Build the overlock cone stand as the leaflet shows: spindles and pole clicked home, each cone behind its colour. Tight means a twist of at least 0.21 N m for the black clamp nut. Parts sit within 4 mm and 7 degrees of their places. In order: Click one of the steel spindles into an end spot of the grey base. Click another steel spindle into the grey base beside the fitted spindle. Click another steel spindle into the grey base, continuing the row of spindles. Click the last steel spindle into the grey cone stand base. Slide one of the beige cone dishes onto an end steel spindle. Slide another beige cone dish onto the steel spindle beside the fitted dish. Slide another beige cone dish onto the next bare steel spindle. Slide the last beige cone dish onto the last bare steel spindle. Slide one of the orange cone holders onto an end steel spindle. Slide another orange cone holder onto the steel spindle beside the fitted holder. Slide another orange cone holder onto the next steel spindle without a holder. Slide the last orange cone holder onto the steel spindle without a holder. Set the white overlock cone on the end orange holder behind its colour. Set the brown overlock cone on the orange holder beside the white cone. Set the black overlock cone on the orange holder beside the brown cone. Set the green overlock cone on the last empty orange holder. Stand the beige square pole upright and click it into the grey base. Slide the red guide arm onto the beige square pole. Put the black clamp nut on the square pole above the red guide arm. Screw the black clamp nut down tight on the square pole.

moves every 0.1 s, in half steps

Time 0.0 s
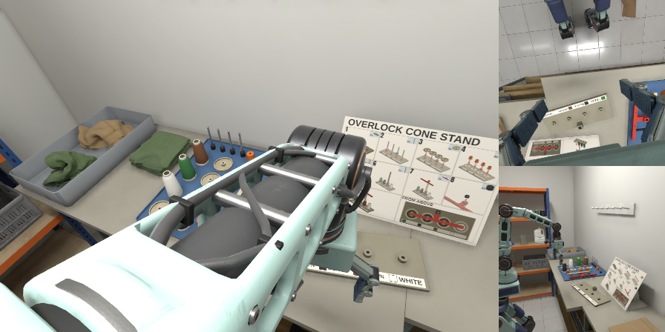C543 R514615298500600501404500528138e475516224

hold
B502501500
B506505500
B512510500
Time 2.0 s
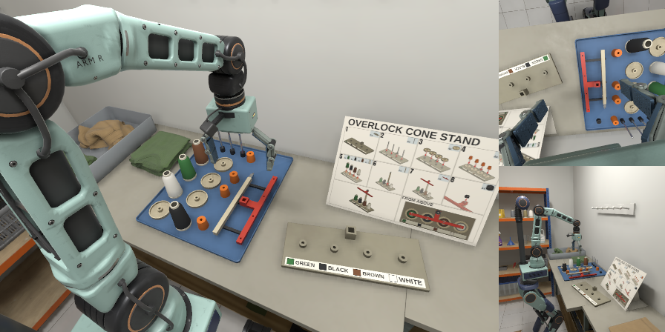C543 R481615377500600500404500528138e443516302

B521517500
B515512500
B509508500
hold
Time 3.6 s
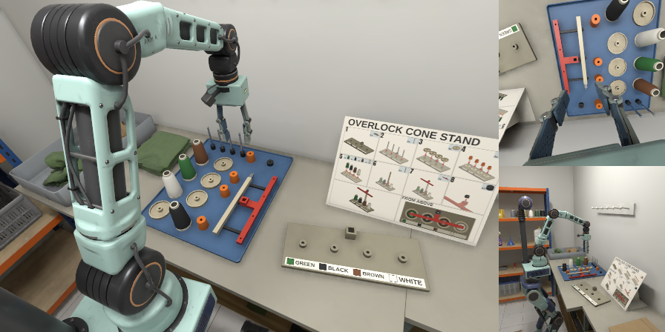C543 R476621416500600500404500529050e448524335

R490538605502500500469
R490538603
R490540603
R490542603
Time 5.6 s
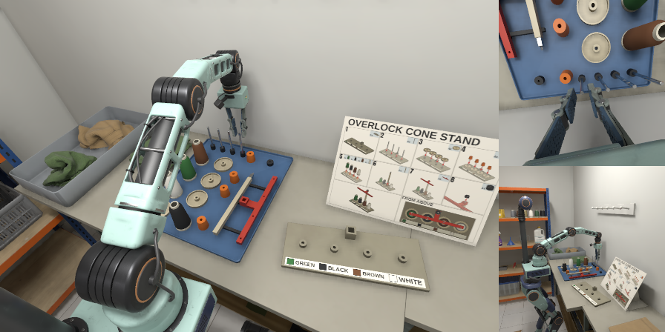C543 R472655465499600500405499530026e454569381

R500530500
R500514500
hold
hold
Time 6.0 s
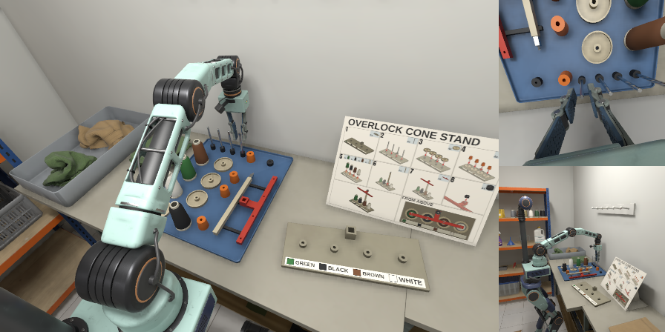C543 R471658465499600500405499530026e454570381

R500498500502500500474
hold
hold
hold
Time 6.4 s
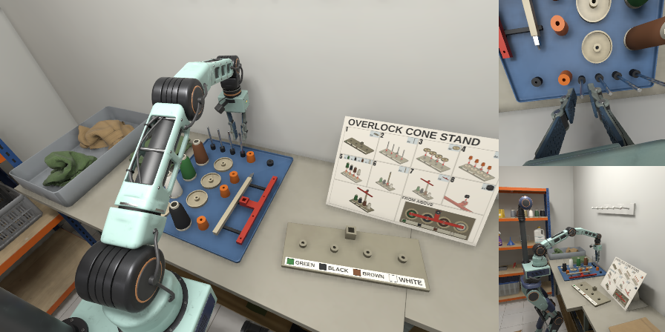C543 R472658465500600501405499530025e454569381

hold
hold
hold
hold
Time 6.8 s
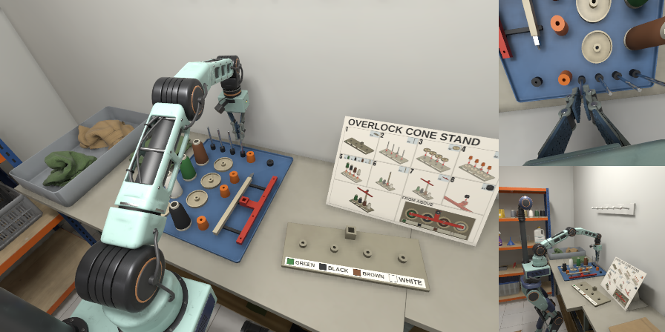C543 R471658465500600501405499530007e454569381

hold
hold
R500486500
R500468500
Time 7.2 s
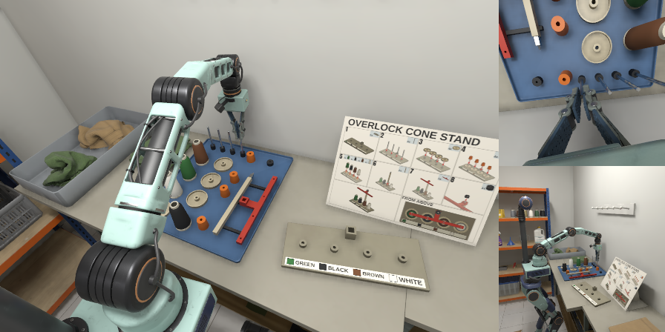C543 R472656465500600501405499530007e454569381

R507446493
R519434480500502500500
R541438456498504500500
R560452435498506500500
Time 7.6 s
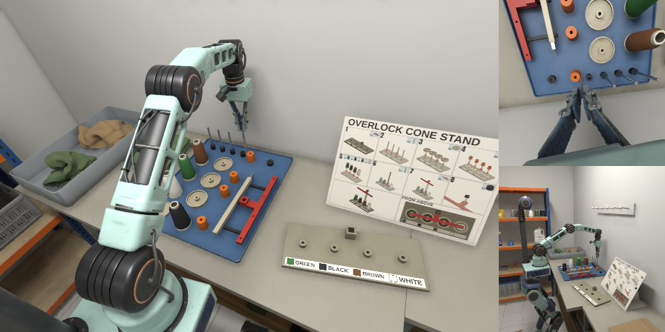C543 R478643459500600501405500532007e455560376

R570468425500508500500
R571476421500508500500
R571484421498508500500
R573488420498508500500
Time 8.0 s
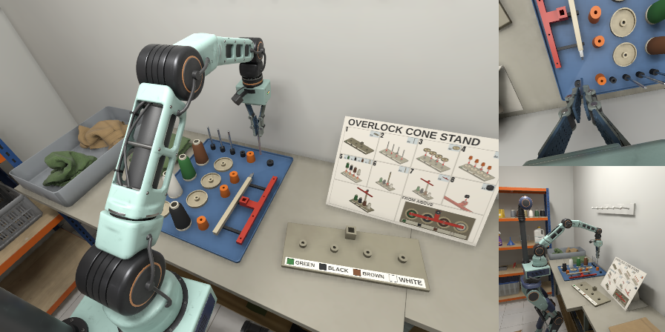C543 R493639441500600501407499538007e461547363

R575492420498508500500
R575494420498510500500
R573496420500510500500
R573498420500508500500
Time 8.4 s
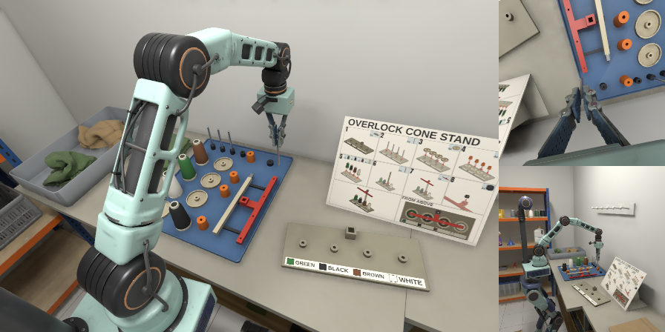C543 R510637424500600501410499544007e466540353

R573500420498508500500
R575502420498508500500
R575502420500508498500
R573504420500510498500
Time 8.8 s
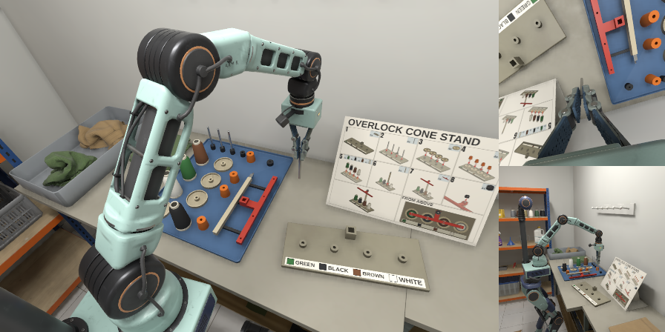C543 R526638406500600501413499550007e471536345

R574504422498510500500
R573506420498508500500
R573506420500508500500
R573506420500510500500
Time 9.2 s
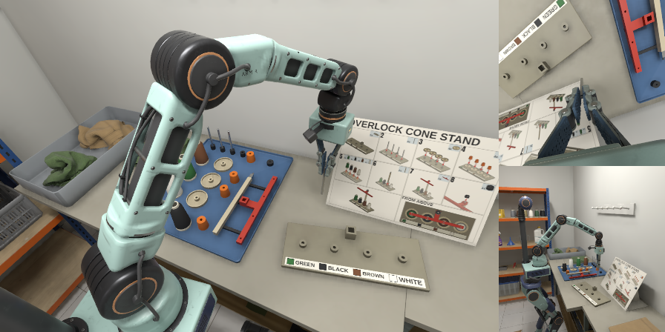C543 R542639388500600501417499555007e477536339

R575508420500510498500
R574510422500508498500
R572512423500508500500
R573512420500508500500
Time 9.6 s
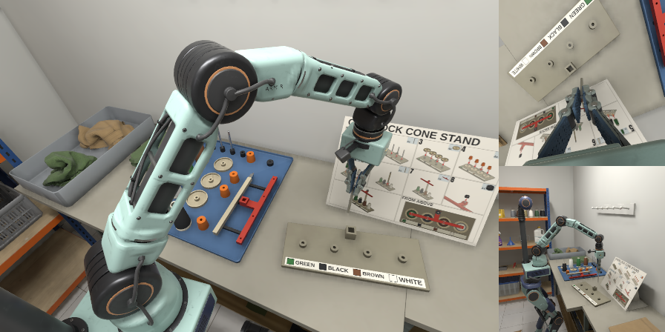C543 R558642371500600501421499561007e485539334

R575512420500508498500
R573514420500510498500
R574516422500510500500
R572518423500508500500
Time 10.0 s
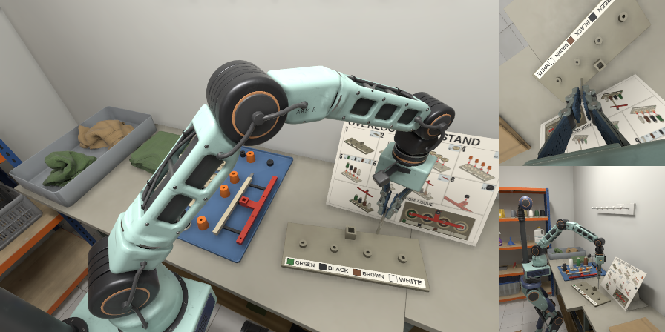C543 R574645353500600501425499566007e494545328

R569520427500506498500
R560522437500504498500
R539522457
R519522478
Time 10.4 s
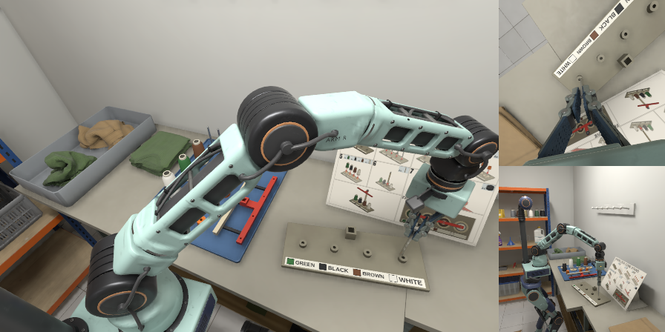C543 R585650341500600501427499568007e503552323

R505512495
hold
hold
R504500499
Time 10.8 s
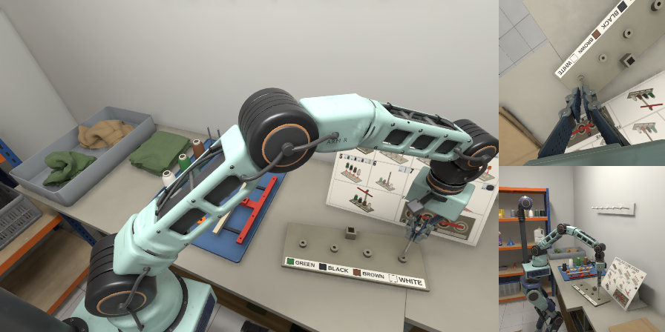C543 R586651341500600501427500568007e504553323

R506500499
R504506499
R502512500
R500514500
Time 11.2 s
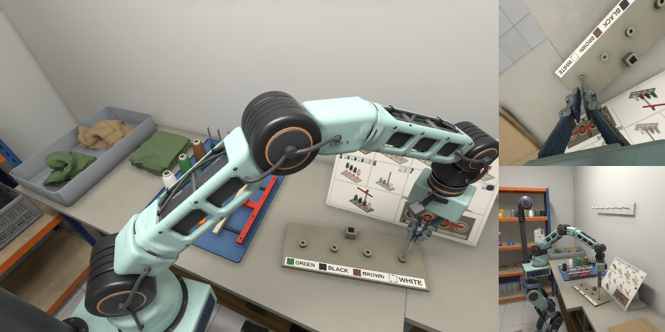C543 R587652341500600501427500568007e505554323

R500514500
hold
hold
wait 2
R500500500
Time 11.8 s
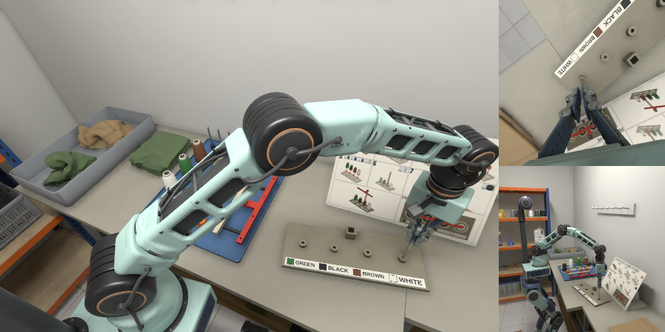C543 R587654341500600501427500568007e505555323

R500504500
R500512500
R500518500
R500518500
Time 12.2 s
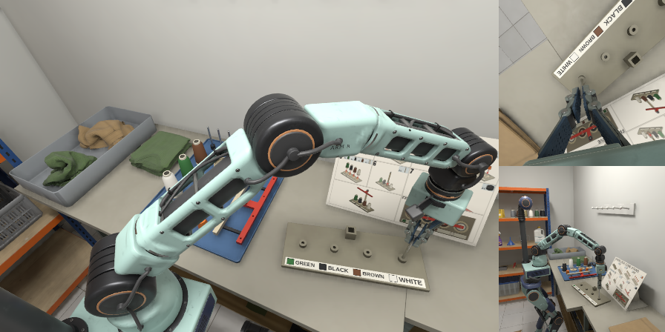C543 R587655341501600501427500568007e506556323

R500520500
hold
hold
R500512500
R500504500
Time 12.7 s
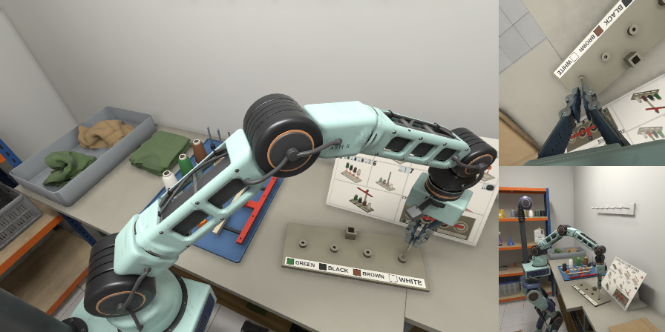C543 R587655341501600501427500568007e506556323

R500498500
R500494500
R500492500
hold
hold
R500498500
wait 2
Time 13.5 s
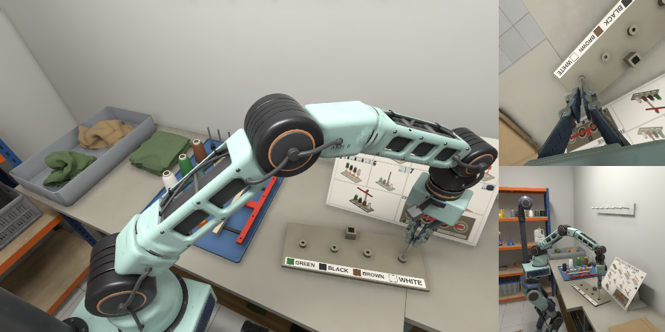C543 R587655341500600501427500568007e506556323

hold
R500500500
hold
hold
hold
R500500500500500500515
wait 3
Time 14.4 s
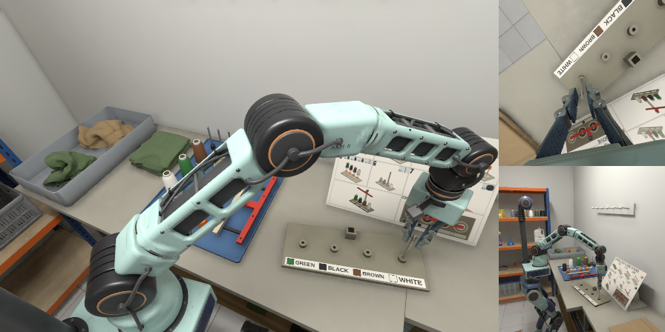C543 R587655341500600501427500568022e506556323

R500496500
R500480498
R498464500
R493458505
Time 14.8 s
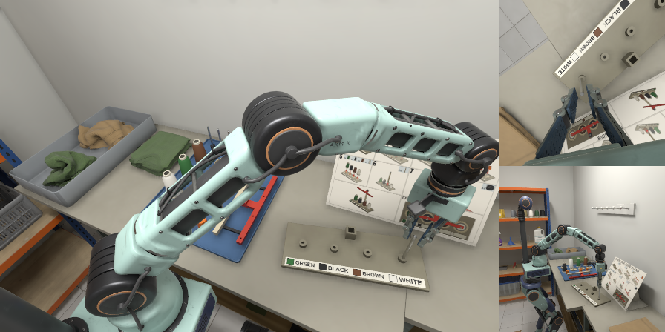C543 R587651341500600501427500568022e505554323

R481462518
R461472541
R440480561500498500504
R430486573502496500500
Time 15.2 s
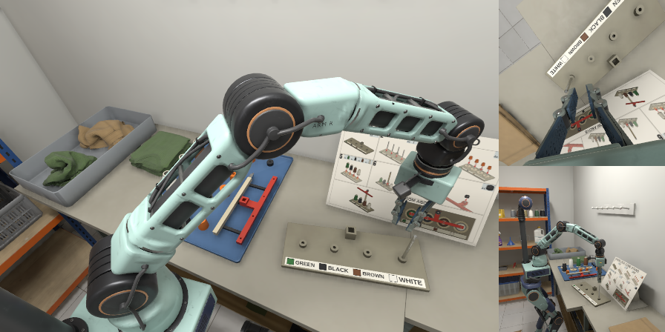C543 R578645349501600501426500567022e498547326

R426488576504496499500
R422492577504496499500
R422492577502496500500
R422494579502494500500
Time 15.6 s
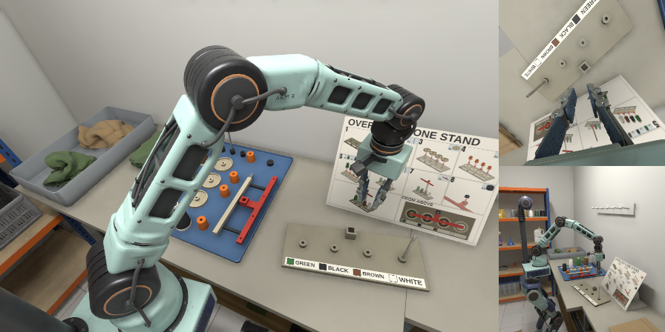C543 R562642366502600503424499565026e487539331

R424494578502494498500
R422494579504496499500
R424496578504496499500
R424498578502494500500
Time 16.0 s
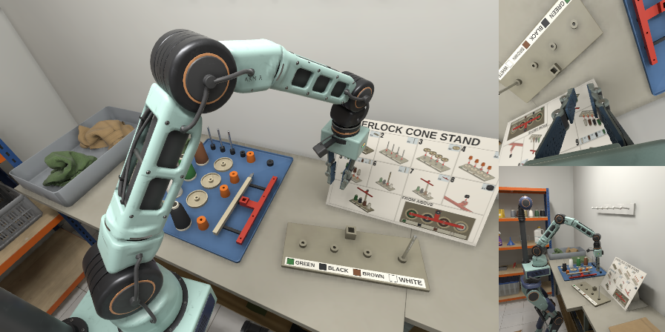C543 R545641383503600505422499562026e477534335

R422496579502494500500
R422496577504496499500
R424498576504496497500
R424498578504496497500
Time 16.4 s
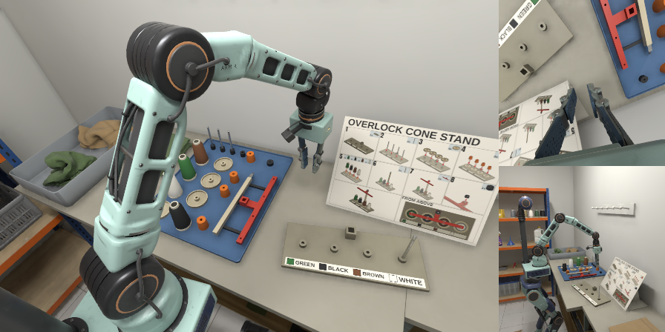C543 R528641400504600507420499559026e469533340

R422498579504496499500
R424498578504494499500
R424500578
R424500578502496498500
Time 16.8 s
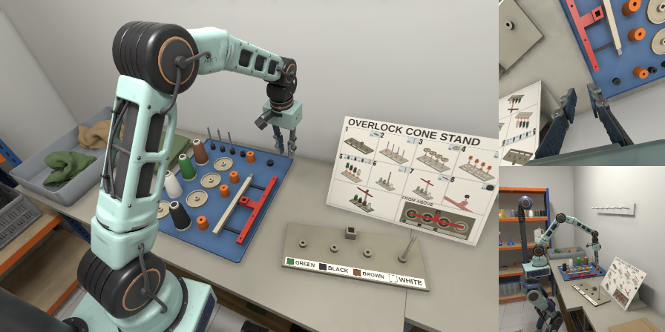C543 R512640418505599509418499557026e463533346

R422500579504494497500
R424500576504494499500
R424502578504496499500
R422502579504496497500
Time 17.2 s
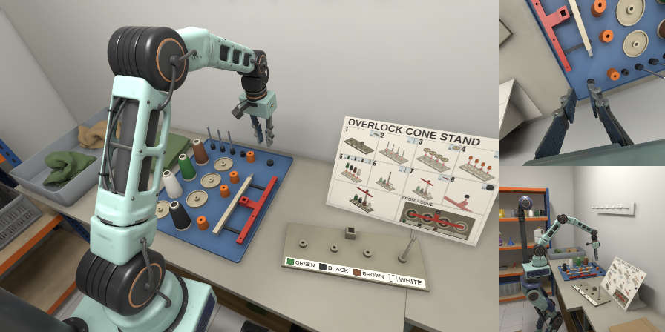C543 R495640435506599512416499554026e457536354

R422502579504494497500
R422502579504494499500
R424504578504496499500
R424506578504496497500
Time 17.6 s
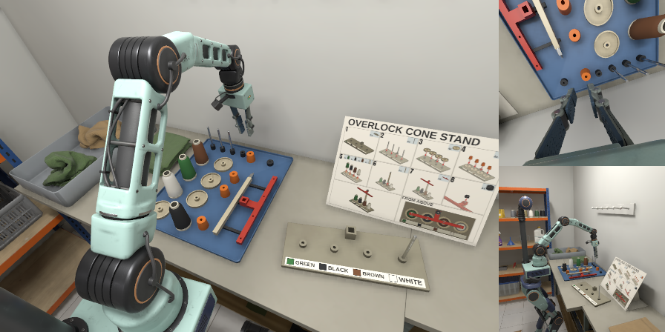C543 R478641452507599514414499550026e451543363

R424508576504496497500
R429512571504496499500
R440514561
R462518539
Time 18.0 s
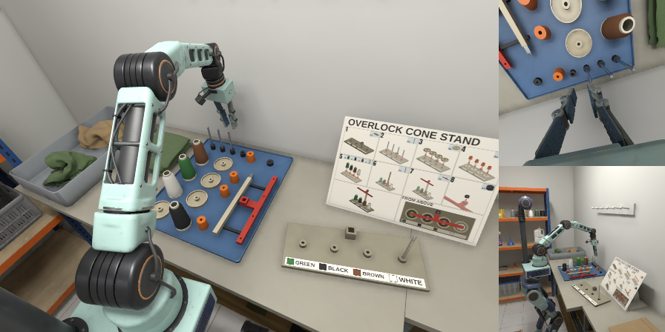C543 R463643468508599515412500548026e444553373

R481518520
R495510507
hold
hold
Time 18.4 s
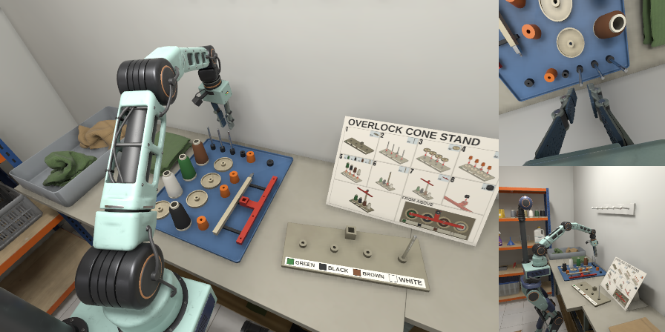C543 R460646470508598516412499548026e443556375

R500502500
R500510500
R500522500
R500540500
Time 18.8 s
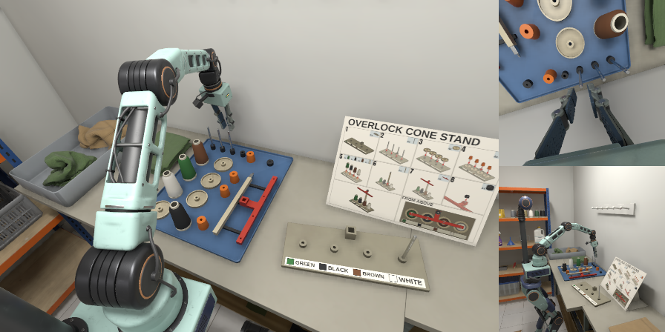C543 R460649471508598516412499548026e443556375

R500552500
R500546500
R500528500
R500514498
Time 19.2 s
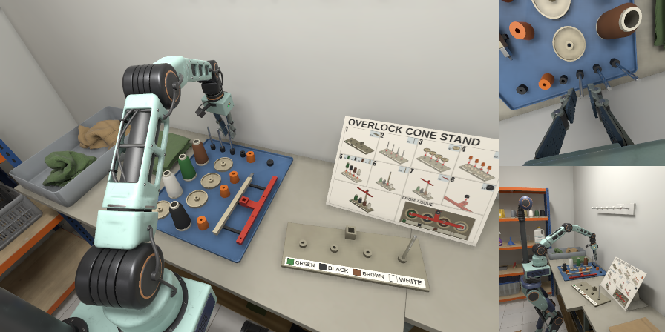C543 R460658470508598516412499548026e443559377

hold
hold
R500498502500500500474
hold
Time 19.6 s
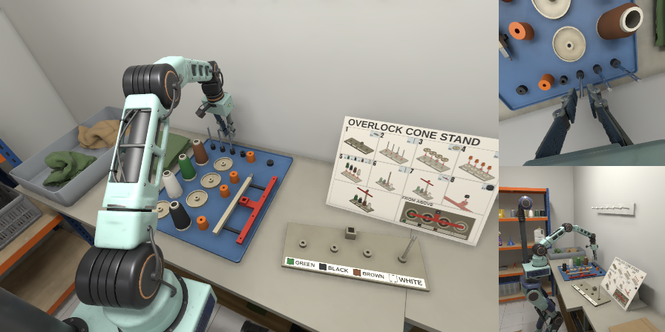C543 R460658470508598516412499548018e443559377

hold
hold
hold
hold
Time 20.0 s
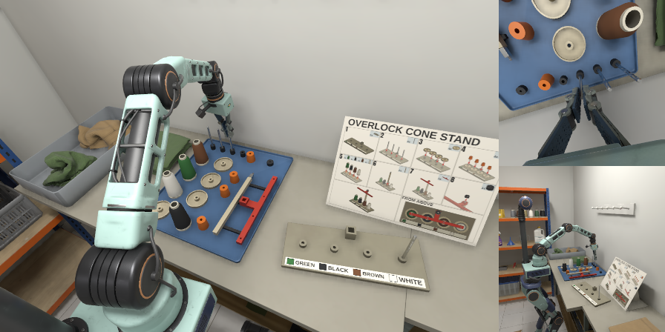C543 R460658470508598516412499548007e443560378

hold
hold
R500484500
R502466498
R508452490
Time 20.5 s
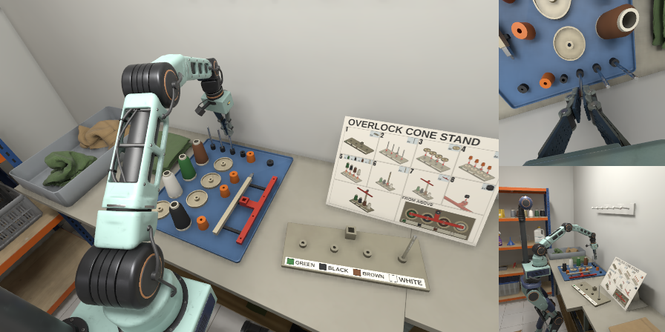C543 R460654470508598516412499548006e443558377

R521448478
R540456452500502500500
R557468431
R569478419498504500500
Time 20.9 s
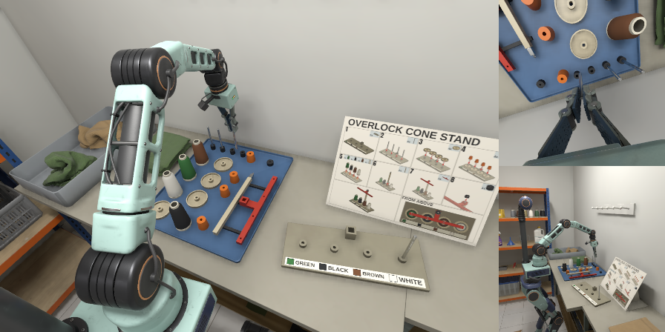C543 R468645461508598517413499549006e446547368

R570484415498506500500
R572490414498506500500
R572490414498506500500
R572494414
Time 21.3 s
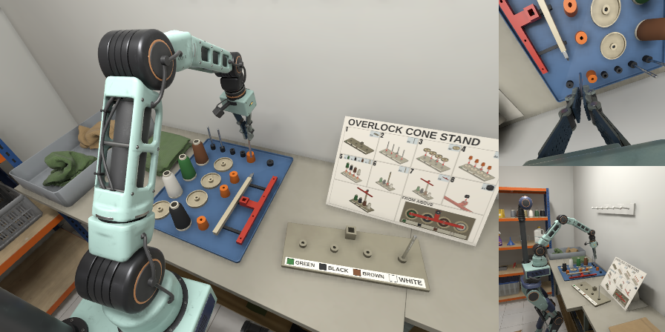C543 R484642442508598516415499553006e452537356

R572496414498504498500
R570498415498506498500
R572498414498506500500
R572498414500506500500
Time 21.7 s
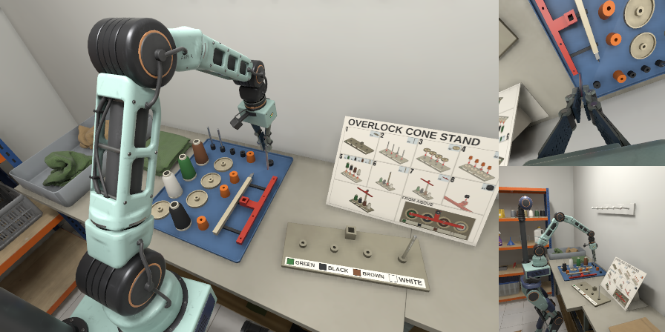C543 R500642423509598515417499556006e456531345

R574498414500506500500
R572500414498506500500
R571502417498506500500
R572504414
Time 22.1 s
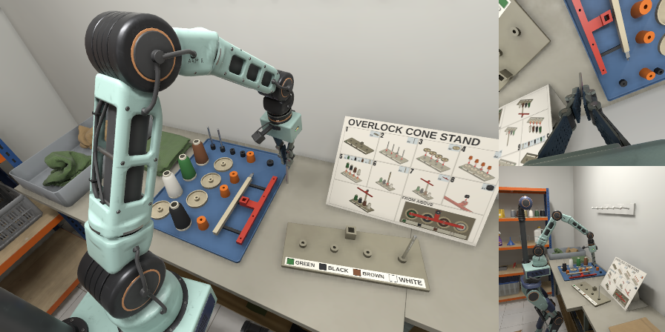C543 R516642404510598515420499559006e461527336

R572504414500504500500
R572502414500506500500
R572504414498506498500
R572506414498506498500
